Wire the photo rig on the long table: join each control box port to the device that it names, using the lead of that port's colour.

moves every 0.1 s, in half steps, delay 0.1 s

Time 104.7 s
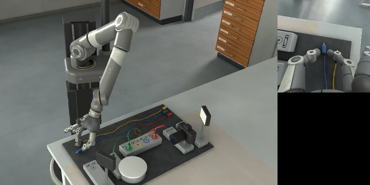C535 R439808574466587463431503572022t500476676i530625657m500521678r470625657e493668650

R495514496
R500514500500498500500
R499512502
R497508501
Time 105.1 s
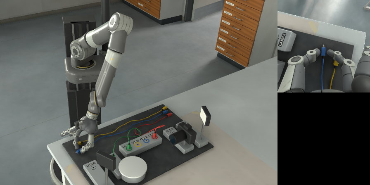C535 R437811574468586461427503568022t500476676i530625657m500521678r470625657e486666643

R500504500
hold
Rt500504500m500495500
hold
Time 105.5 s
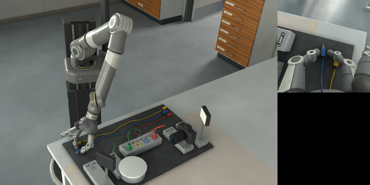C535 R437812574468586461427503568022t500476676i530625657m500521678r470625657e486667643

Rt500504500
Rt500505500m500494499
R501504498m500493499
Rt500504500
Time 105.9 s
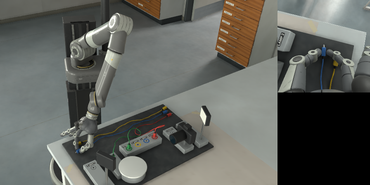C535 R437812574468586462427503568014t500481676i530625657m500518678r470625657e486667643

Rt500499500m500494500
Rt500502499m500496498
Rt500505498i500497503m500490496r500495504
Rt500510496i500493506m500485493r500493506
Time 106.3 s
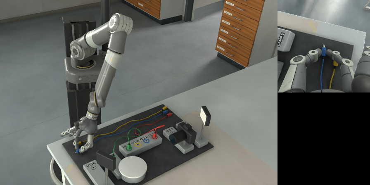C535 R437812574468586462427503568012t500482676i530625657m500517678r470624657e486667643

R503500499i500491508r500493506
R500496500i500492506r500492506
R497488501t500507497i500492506m500489496r500492506
R497482501t500504499i500492506m500494498r500492506
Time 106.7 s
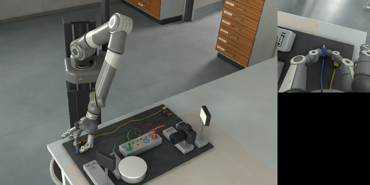C535 R437811574468587461427503568009t500483675i530615665m500515677r470615664e486667643

R499480502t500503499i500492505m500495498r500492505
R499478502i500495503r500492505
R499478502i500499500
R497480501i500498501m500494498r500495503
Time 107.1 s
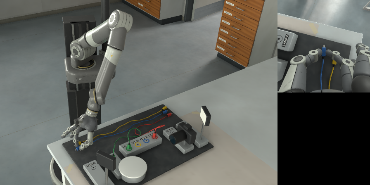C535 R437807574468587461427503568010t500483675i530607670m500516678r470606671e486664646

R497486501
Ri500496502r500498501
hold
hold
R506482500499502496500t500508497i500501500m500488495r500502499
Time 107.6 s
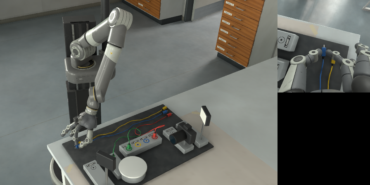C535 R437804574468587462427503568010t500483675i530604672m500516678r470602673e485662648

R512462502499504491500t500514494i500501500m500479491r500501499
R518442504498504487500t500518492i500496502m500474487r500498501
R522426505499506485500i500496502m500474488r500495502e473448558
R528412505499508479500t500518492i500496502m500471486r500494503e469444570
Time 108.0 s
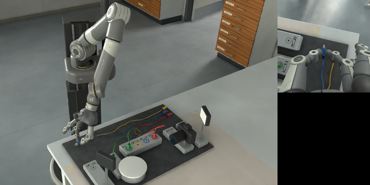C535 R439797575473588461429508570008t500484675i530604672m500515677r470603672e481655654

R536410505498510474500t500522489i500496502m500466482e456442572
R542424507499510470500t500525487i500496502m500461478r500496502e444448557
R546442508502512467500t500529484i500496502m500457473
R550460508503514465500t500532481i500497501m500453468
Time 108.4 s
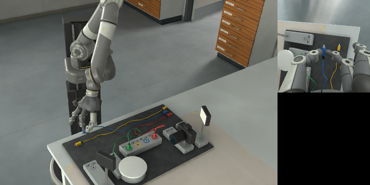C535 R447778576487591462437522574007t500484675i530598675m500515677r470597675e472643669

R550474508505514466500t500535479i500497501m500449464
R548486507505512466500
R548492507505512466500
R549494510505512466500
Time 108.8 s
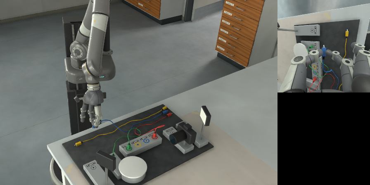C535 R459772578508593465452534581007t500485674i530595676m500515677r470595676e459637672

R551496510505512466500
R551498510507512465500
R551498510509512465500
R554498509509512465500
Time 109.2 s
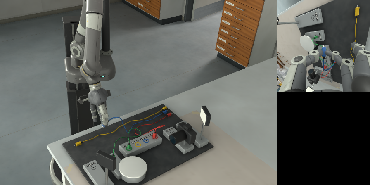C535 R471771581528590467471541587007t500485674i530595676m500515677r470595676e451635669

R556500510509512465500
R556500510511510466500
R556500510513508466500
R558500510515508467500
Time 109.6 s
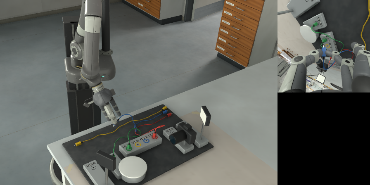C535 R484770583548583470490539592007t500485674i530595676m500515677r470595676e450636665

R557502512517508468500
R560506511517508468500
R560512511517508468500
R562524510517508468500
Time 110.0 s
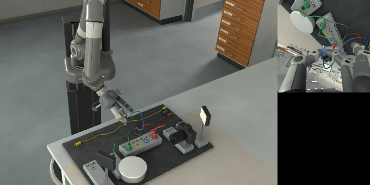C535 R497770585565572476505528596007t500485674i530595676m500515677r470595676e453639659

R562536510517508468500
R554548507515506473500e538554428
R545558504513504479500e538560428
R535562501509502484500e531564430
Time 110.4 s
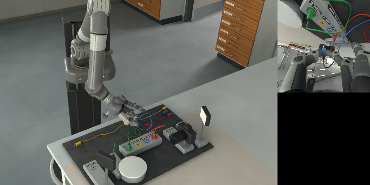C535 R511777587578559480515514598007t500485674i530595676m500515677r470595676e460648646

R527564500508500488500
R523556501507500490500
R518546502505500491500
R514534502504500495500t500532481i500499500m500451466r500498501
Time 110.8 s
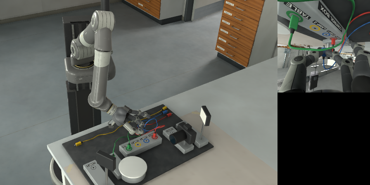C535 R518790587584552483517505598007t500485674i530595676m500515677r470595676e465661632

R510526501503502497500t500528485i500496502m500457473r500495502
R506516500t500523489i500492503m500463480r500492503
R502510501501500498500t500518492m500470485r500493503
R502504501t500515494i500498501m500474488r500498501
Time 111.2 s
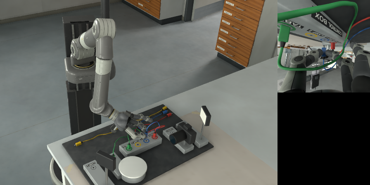C535 R521796587585550483518503598007t500485674i530591678m500515677r470591678e467667627

Ri500503499r500503499
R500500500t500516493i500505498r500505498
hold
hold
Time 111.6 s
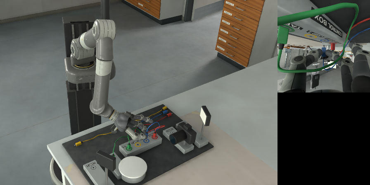C535 R521796587585549483518502598008t500484675i530590678m500515677r470591678e467667626

R500506500504500501500i500502499r500502499
R499510502506500500500
R499510502
R500510500
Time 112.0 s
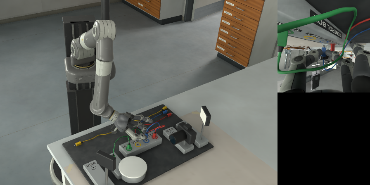C535 R521797588585550485518500598008t500484675i530593677m500515677r470593677e467668626

R500510500
R500508500
R500506500
R500506500
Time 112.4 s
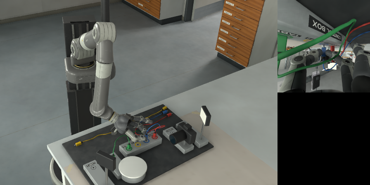C535 R521800588585550485518500598008t500484675i530593677m500515677r470594677e467670624

R500506500
R500506500
R502506501t500518492i500501500m500471486r500501500
R502508501t500522489m500466481
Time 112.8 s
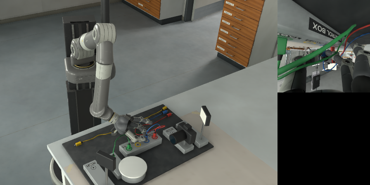C535 R521801587585550485518500598008t500484675i530593677m500515677r470594677e467671624

Rt500526487m500461477
Rt500529484m500456472
Rt500532482m500452468
Rt500535479m500448463
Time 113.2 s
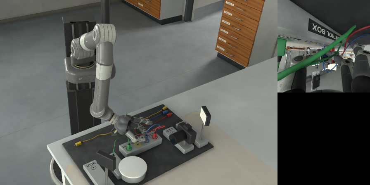C535 R521801588586549485518500598007t500485675i530594676m500515677r470595676e468671623

hold
R500506500
R500510500
R500510500
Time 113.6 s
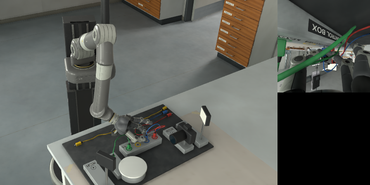C535 R521801588586549485518500598007t500486674i530594677m500515677r470595677e468672623

R502512501
R502514501
R502516501
R504518499
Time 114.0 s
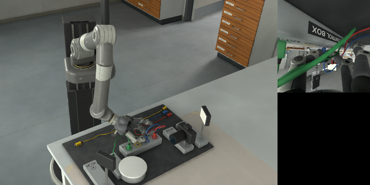C535 R521802588586549485518500598006t500486674i530594677m500515677r470595677e468673623

R503516499
hold
R502516501
hold
hold
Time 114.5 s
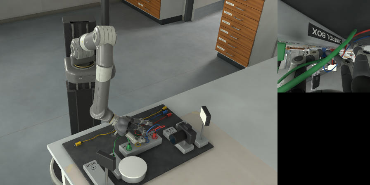C535 R521803587586549485518500598006t500486674i530594677m500515677r470595677e468674622

R499508502
R499502502
R499500502
hold
hold
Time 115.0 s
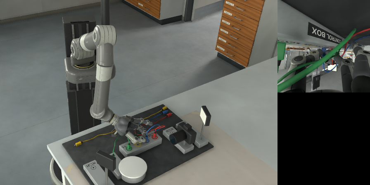C535 R521803587585550485518499598006t500486674i530594677m500515677r470595677e468673622

Rt500530483i500503498m500452468r500503498
Rt500515492i500515492m500471485r500514492
Rt500496500i500522487m500498498r500522487
Rt500489502i500526483m500508501r500521487
Rt500489502m500510501r500516489
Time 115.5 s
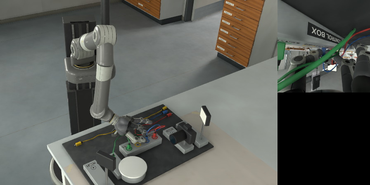C535 R521803588585550485518499598008t500484674i530607670m500515677r470607670e468673623

Rt500490501i500510492m500510501r500510491
Rt500496501i500503497m500504501
Rt500499500
R496498501t500501500m500499500r500505496
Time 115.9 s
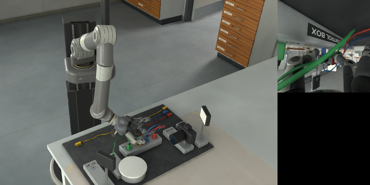C535 R521803588585550485518499598029t500473676i530624658m500525678r470621660e468673623

R489494501r500505496
R480488504m500499500
R471484505m500499500
R462478507
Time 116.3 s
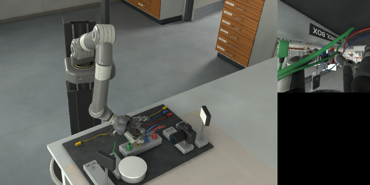C535 R519801588585550485518500598028t500474676i530624657m500524678r470624658e467671623

R453474508e480478510
R448468511
R450462511
R456458507
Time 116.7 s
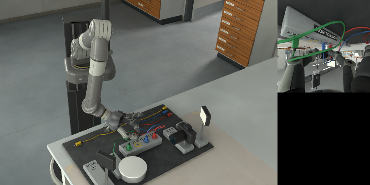C535 R509796590585550485518500598027t500474676i530625657m500524678r470625657e462666625

R467460506
R480466504
R487476500
R492488499
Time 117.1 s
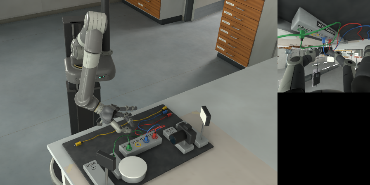C535 R501787591585550484518500598027t500474676i530625657m500524678r470625657e456659630

hold
R499498502
hold
R500500500
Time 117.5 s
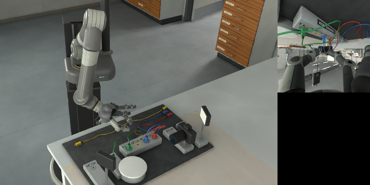C535 R500785591585550485518500598027t500474676i530625657m500524678r470625657e455657631

hold
hold
R503482505499496504500t500503499m500496499
R506462508498490508500t500508497i500496504m500488496r500497502
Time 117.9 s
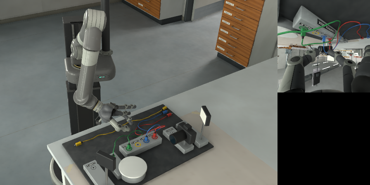C535 R500785591585550485518500598027t500474676i530625657m500524678r470625657e455657631

R512442516496484511500t500504499i500500501m500495498r500499500
R518432523493480515500t500509498i500495505m500488496r500496503
R531436541492476518500t500498501i500501498m500505502r500503498
R542450560494474519500i500502498
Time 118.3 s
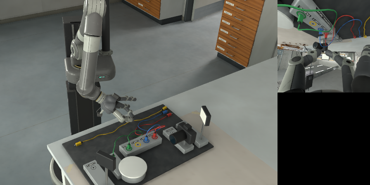C535 R503772596581558493504505600009t500481674i530622660m500513675r470622659e454647644

R553470572494472519500m500508503
R556488579494472517500t500497501
R558496582495474515500
R559500584495474515500
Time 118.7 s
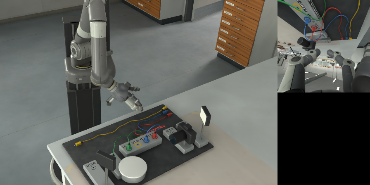C535 R515767613573568507483509598020t500477675i530625657m500521678r470625657e453638662

R559502584496474513500
R557504584496474513500e516494537
R557502584496474513500
R559504584498474512500
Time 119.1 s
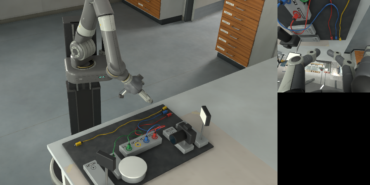C535 R527767632562576517462510592021t500477676i530625657m500521678r470625657e454636671

R559504584499474510500
R558506582499476510500
R554514579499476510500
R553522576499476508500
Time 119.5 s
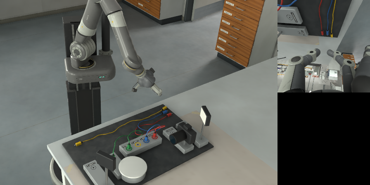C535 R540769651551581527445507583021t500477676i530625657m500521678r470625657e459636676

R546540565500478506500
R534556551500482506500
R524566535501488504500
R516572522499492502500
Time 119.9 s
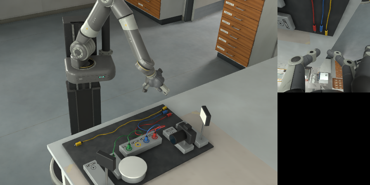C535 R549779665542584534432504573021t500477676i530625657m500521678r470625657e470641676

R508576513500494500500
R506574508500496500500e555542478
R503564505500498500500e547538484
R503554505500498500500
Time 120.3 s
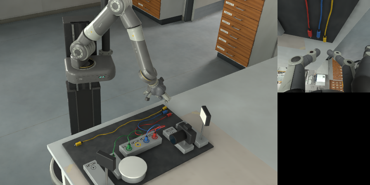C535 R551796668539585536429503570021t500477676i530625657m500521678r470624657e484650671

R501540504500498500500
R501528503
R502518501500500500500
R500510500
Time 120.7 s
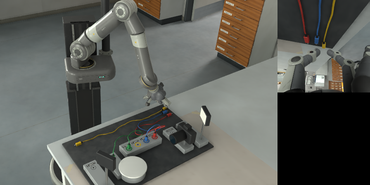C535 R552804669539585537428503569021t500477676i530625657m500521678r470624657e490656668

R500504500
hold
hold
R501506503500490500500
R503514505500482500500
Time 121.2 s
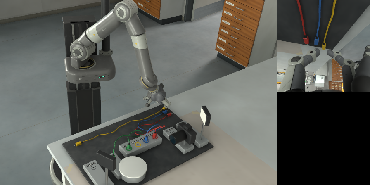C535 R552805669539585537428503569021t500477676i530625657m500521678r470624657e491657668

R504518506500478500500
R507520504500478500500
R503518503500486500500
R500516500
